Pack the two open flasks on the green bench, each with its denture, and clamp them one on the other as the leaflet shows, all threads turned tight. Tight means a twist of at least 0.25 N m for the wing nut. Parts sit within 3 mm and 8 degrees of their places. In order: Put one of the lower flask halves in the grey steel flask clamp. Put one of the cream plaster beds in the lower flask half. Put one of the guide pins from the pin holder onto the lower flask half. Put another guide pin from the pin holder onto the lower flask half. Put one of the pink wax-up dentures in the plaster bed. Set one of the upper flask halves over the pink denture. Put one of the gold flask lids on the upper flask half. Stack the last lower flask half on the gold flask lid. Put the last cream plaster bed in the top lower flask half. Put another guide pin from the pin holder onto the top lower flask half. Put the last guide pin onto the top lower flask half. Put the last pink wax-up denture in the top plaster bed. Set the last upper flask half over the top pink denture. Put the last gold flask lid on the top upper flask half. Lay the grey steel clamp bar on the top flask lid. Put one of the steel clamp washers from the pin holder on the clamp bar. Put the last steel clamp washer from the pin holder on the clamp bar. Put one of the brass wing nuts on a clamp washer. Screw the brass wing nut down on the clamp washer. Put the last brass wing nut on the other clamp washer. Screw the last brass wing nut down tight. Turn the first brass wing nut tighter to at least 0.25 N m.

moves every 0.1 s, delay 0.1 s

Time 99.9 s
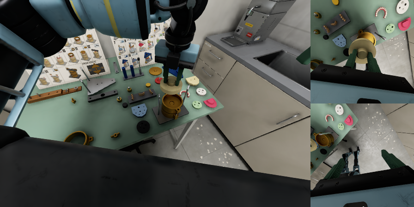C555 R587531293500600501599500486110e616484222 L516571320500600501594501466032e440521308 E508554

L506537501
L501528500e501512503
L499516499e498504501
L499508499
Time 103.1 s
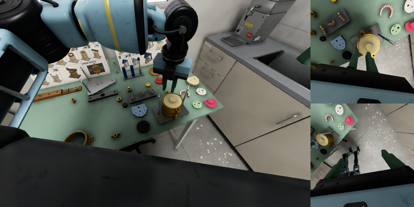C555 R587531293500600501599500486110e616484222 L507575321499600500594501467022e430522309 E508554

L450494507
L447501507500500500500e451500490
L447505507e451503487
L446506506
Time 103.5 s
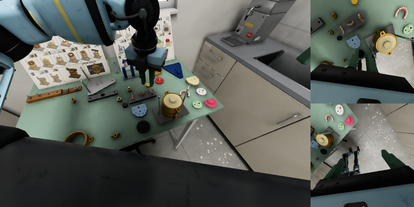C555 R587531293500600501599500486110e616484222 L485573323500600501594501467022e408523304 E508554

L446506507
L446506507
L446507506
L446507507
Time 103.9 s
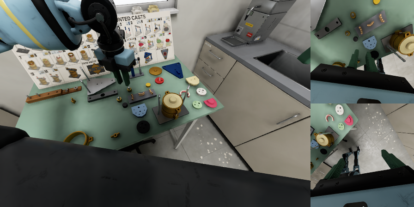C555 R587531292500600501599500486110e616484222 L465575326500600500594500467022e393526298 E508554

L447506507e466508475
L446506507e467507472
L446506507e470509472
L446506506e473510472
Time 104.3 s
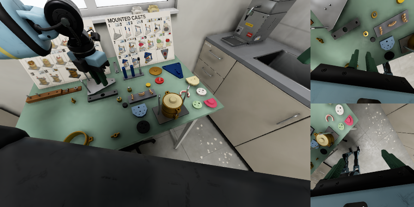C555 R587531293500600501599500486110e616484222 L438578329500600500594500467022e374532284 E508554

L446506506e476510473
L446506507501501501500e480509474
L447506507e483509476
L447505507e485507477
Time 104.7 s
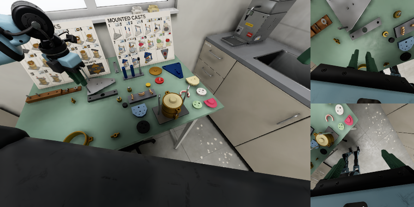C555 R587531292500600501599500486110e616484222 L414581332500600501594500466022e364536272 E508554

L446507506e488507480
L446507506
L447506506
L447506507
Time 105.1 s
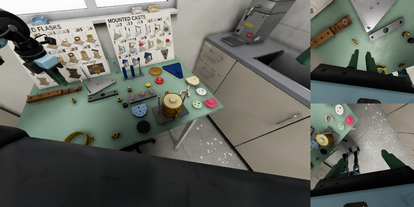C555 R587532293500600501599500486110e616484222 L391584335500600500594500466022e360539264 E508554

L446506507500500500500
L446506507
L446506506
L447506506
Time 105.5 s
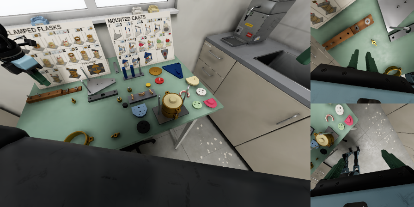C555 R587531293500600501599500486110e616484222 L367587337501600500594500466022e358541261 E508554

L447507507
L451511507
L458520506e505500513
L471526504e504501512
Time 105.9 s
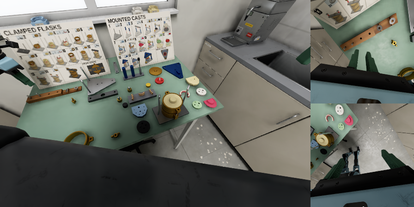C555 R587531293500600501599500486110e616484222 L344591340501600500594499466022e360541265 E508554

L486526503
L496521502
L500512501500500500500
L501505501
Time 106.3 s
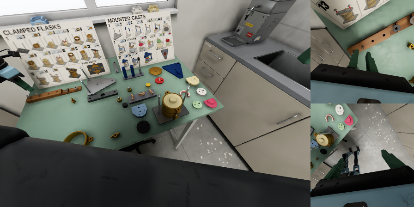C555 R587531292500600501599500486110e616484222 L338600340500600500594500466022e361542267 E508554

L500502501
L500501500
hold
hold
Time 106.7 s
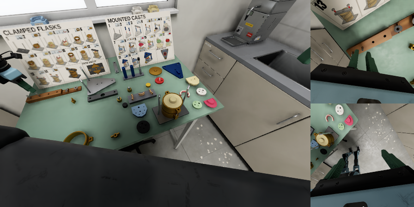C555 R587531292500600501599500486110e616484222 L339602341500600500594500466022e361543267 E508554

hold
L501509501
L501518501
L501521500
L500517500
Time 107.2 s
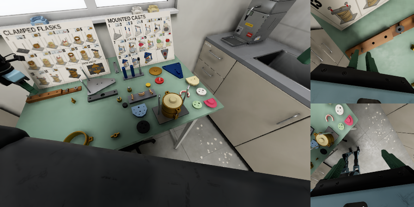C555 R587531292500600501599500486110e616484222 L339607341500600500594500466022e361544268 E508554

L500510500
hold
hold
L500500500500500500478
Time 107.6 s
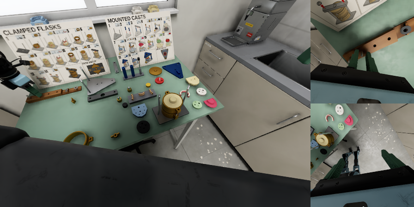C555 R587531292500600501599500486110e616484222 L339610341500600500594500466022e361545268 E508554

hold
hold
hold
hold
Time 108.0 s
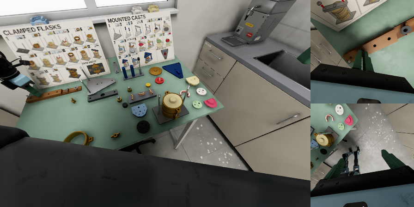C555 R587531292500600501599500486110e616484222 L339610341500600500594500466006e361545268 E508554

hold
L500483500
L503467500
L515463499
L529468498500500501500
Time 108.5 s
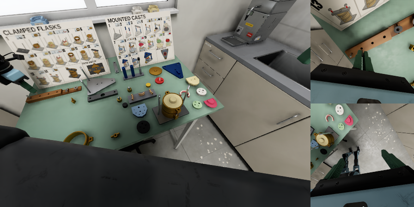C555 R587531292500600501599500486110e616484222 L342599341500600500594500466006e360543266 E508554

L542477498
L550487497
L554492497
L555493497
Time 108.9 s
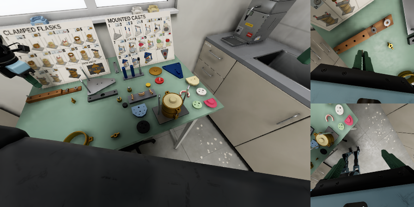C555 R587531292500600501599500486110e616484222 L362592340499600501594501465006e359541263 E508554

L556493497500500499500e502495505
L556493497e504493508
L556492497
L556493497
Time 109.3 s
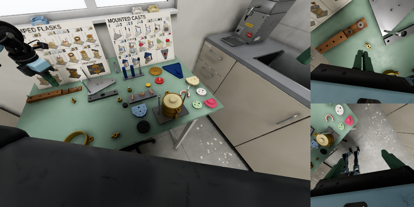C555 R587531293500600501599500486110e616484222 L387589338499600501594501465006e361540266 E508554

L555493497
L555492497
L556492497e515492523
L556492497e518491525
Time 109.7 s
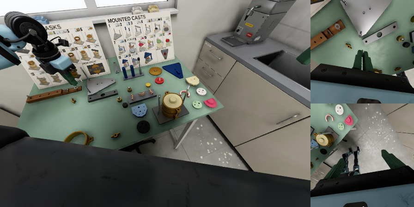C555 R587531292500600501599500486110e616484222 L411585337499600501594501466006e366537275 E508554

L555492497e520490525
L555492497e523489526
L555492497
L555493496
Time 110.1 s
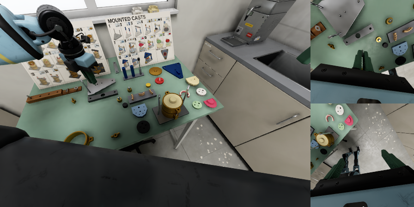C555 R587531293500600501599500486110e616484222 L432582336499600501594501466006e373534284 E508554

L555492497
L555492497
L555493497500499499500e538489524
L555492497
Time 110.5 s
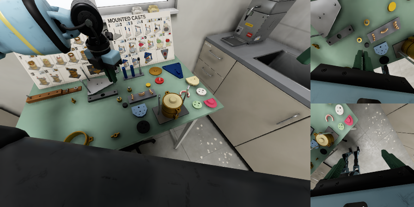C555 R587531292500600501599500486110e616484222 L459578334499600501594501466006e392529298 E508554

L555492497
L555492496
L556493496
L555493497
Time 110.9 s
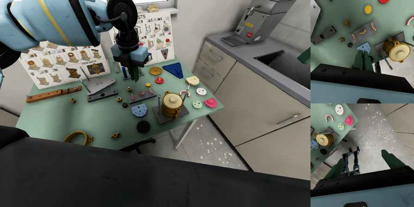C555 R587531292500600501599500486110e616484222 L483575333499600501594501467006e412525306 E508554

L554493497e549490508
L553495497e548493505
L547508497
L538523497
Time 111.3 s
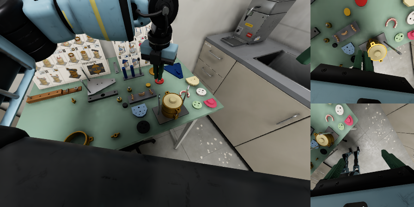C555 R587531293500600501599500486110e616484222 L504573332499600501594501466006e428523309 E508554

L523526499
L509525500
L502517500
L500508500
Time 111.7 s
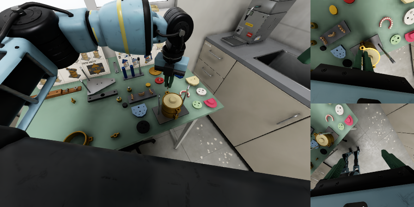C555 R587531292500600501599500486110e616484222 L513584331499600501594501467006e439529310 E508554

L500504499
hold
L500501500
hold
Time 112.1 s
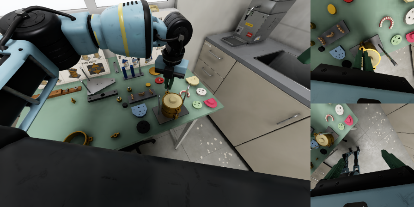C555 R587531292500600501599500486110e616484222 L513585331499600501594501466006e439529310 E508554

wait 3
L499502501499500500500
L499504501498499500500
L499507500
L500510500
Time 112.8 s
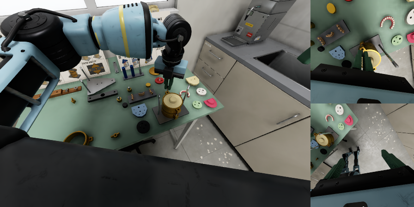C555 R587531292500600501599500486110e616484222 L512587331499600499595500467006e439531310 E508554

L500511500
L500511500
L500507500
hold
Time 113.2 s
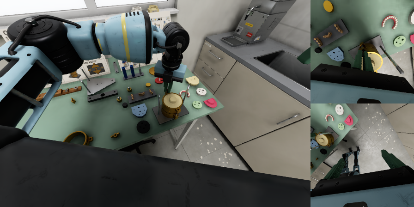C555 R587531292500600501599500486110e616484222 L512591331500600499595500467006e439533311 E508554

hold
L500501500500500500512
hold
hold
hold
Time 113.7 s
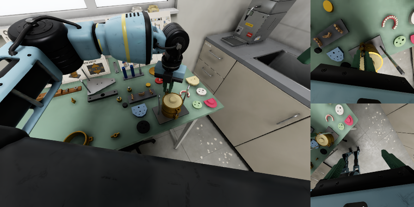C555 R587531292500600501599500486110e616484222 L512591331499600499595500467018e439533311 E508554

L500491500
L499476500
L491466501500500500504
L478466501
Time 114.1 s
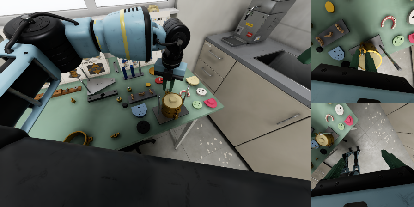C555 R587531292500600501599500486110e616484222 L512587331500600500595500467018e439531310 E508554

L464476502
L453490502500501500500
L448500502e452498493
L446503502
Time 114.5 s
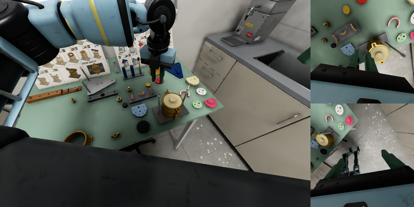C555 R587531292500600501599500486110e616484222 L495577332500600500594500467022e419526308 E508554

L446504502
L446504502
L446504502
L445504502
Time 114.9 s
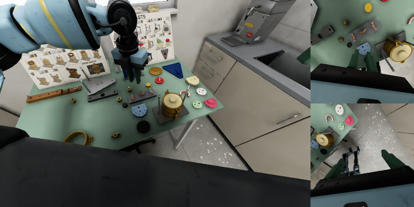C555 R587531292500600501599500486110e616484222 L471578333500600500594500467022e398528302 E508554

L445504502500500501500e458504476
L446503502
L446503502
L446504502
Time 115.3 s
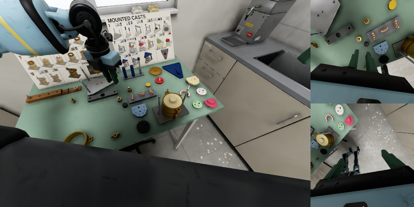C555 R587531292500600501599500486110e616484222 L447580333500600500594500466022e381531291 E508554

L446504502
L445504502
L445504502501500500500e476506472
L446504502e478504471
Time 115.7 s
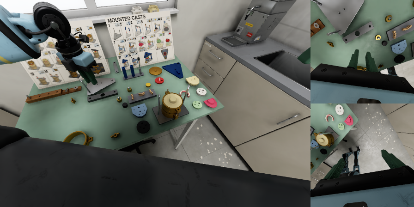C555 R587531292500600501599500486110e616484222 L423582334500600499594500466022e369535278 E508554

L446503502
L446504502
L446504502500500501500
L446504502
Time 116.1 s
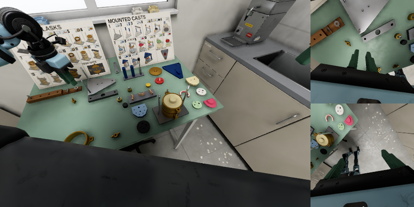C555 R587532293500600501599500486110e616484222 L399584335500600500594500466022e361538268 E508554

L445504502
L446504501
L446504502500501501500
L446504502
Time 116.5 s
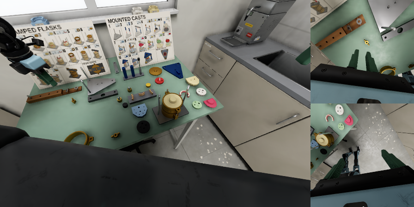C555 R587532293500600501599500486110e616484222 L375586336500600500594500466022e358541261 E508554

L446504502
L445503502
L446503502
L447504502
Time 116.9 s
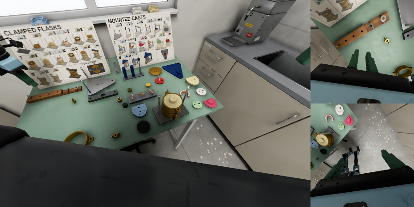C555 R587532293500600501599500486110e616484222 L351587337500600500594500465022e358541261 E508554

L451510502e504496511
L458520502
L470525502
L485527501
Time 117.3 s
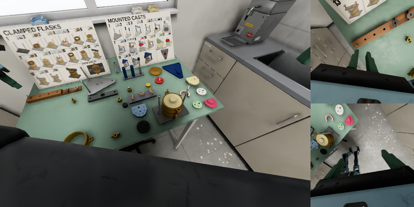C555 R587531292500600501599500486110e616484222 L331593337500600500594500465022e361541266 E508554

L495521501
L499512501
L501505501
hold
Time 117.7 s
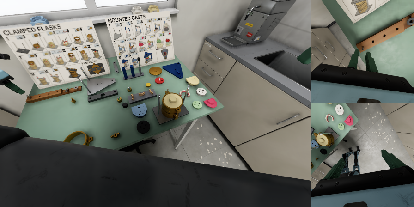C555 R587531292500600501599500486110e616484222 L329601337500600500594501465022e361543267 E508554

hold
hold
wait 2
L500510500500500499500
L500520500
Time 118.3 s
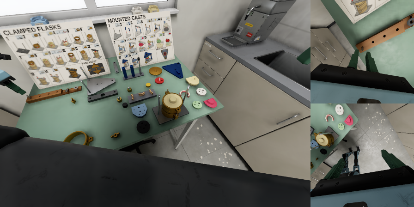C555 R587531292500600501599500486110e616484222 L329601337500600501594501465022e361543267 E508554

L500523500
L501519500
L500511500
hold
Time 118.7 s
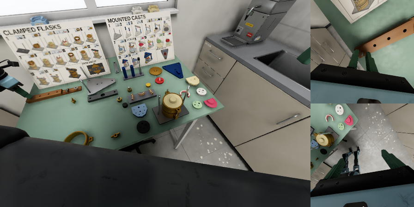C555 R587531292500600501599500486110e616484222 L329610337500600500594500465022e361546268 E508554

hold
L500500500500500499478
hold
hold
